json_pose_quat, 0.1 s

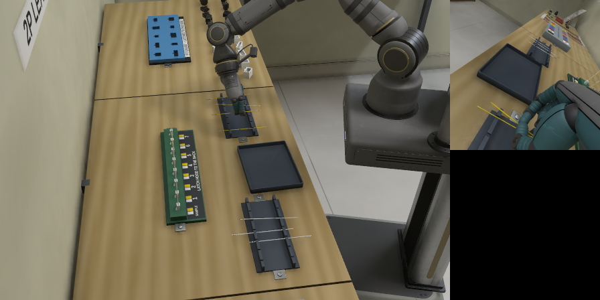R 455 93 853, -24 -4 -97, -16 99 0, 0, tips 15 33 90, 16 42 91, 6 36 56. Base. Camera 323 1222 1647, 12 -77 -63, -99 -16 0
{"arm": {"position": [0.455, 0.093, 0.853], "rotation": [0.123, 0.081, -0.989, 0.011], "gripper": 0.000, "thumb": [0.015, 0.033, 0.090], "index": [0.016, 0.042, 0.091], "middle": [0.006, 0.036, 0.056]}, "base": [0.000, 0.000, 0.000]}

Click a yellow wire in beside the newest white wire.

{"arm": {"position": [0.479, 0.121, 0.872], "rotation": [0.243, -0.039, -0.969, -0.008], "thumb": [0.015, 0.037, 0.088], "index": [0.016, 0.040, 0.089], "middle": [0.006, 0.036, 0.055]}}
